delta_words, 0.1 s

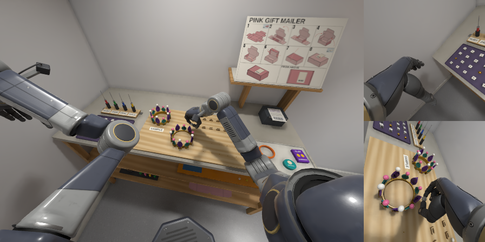R 57 495 458, 1 100 0, -68 1 73, 3, tips 18 33 106, 19 58 108, 7 44 68, -10 41 61, -22 40 56. L -509 312 313, 0 100 -1, 89 0 -45, 96, tips 15 12 123, 21 -106 124, 4 -106 125, -13 -107 122, -28 -104 102. Base. Camera 591, 0 71 70, 100 0 0

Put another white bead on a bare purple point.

R left 9 down 2 away 8 tipaway 0 close 3t500501499i500497499m500500500r500499500l500500500 L right 0 B500500500
